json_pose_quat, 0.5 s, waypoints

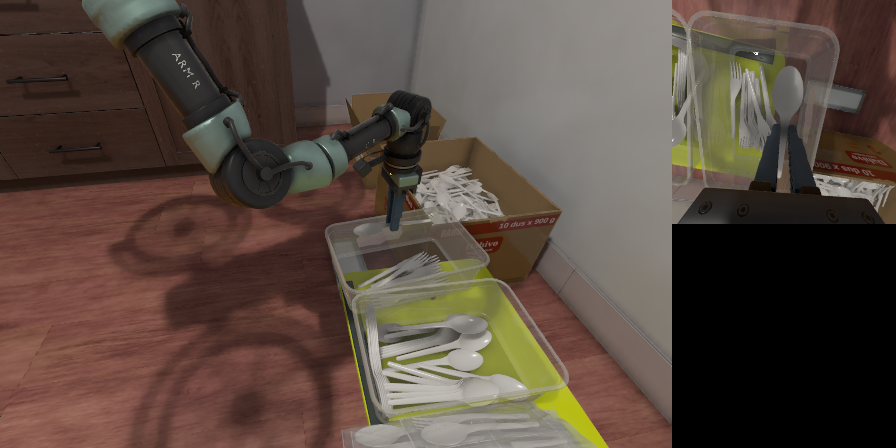R 443 -57 383, 1 0 -100, 24 97 0, 10. Camera 60 -473 836, 39 67 -64, 86 -50 0
{"arm": {"position": [0.443, -0.057, 0.383], "rotation": [0.003, 0.120, 0.993, 0.001], "gripper": 0.010}}

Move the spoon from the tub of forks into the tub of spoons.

{"arm": {"position": [0.395, -0.239, 0.395], "rotation": [0.003, 0.201, 0.980, 0.002], "gripper": 0.007}}
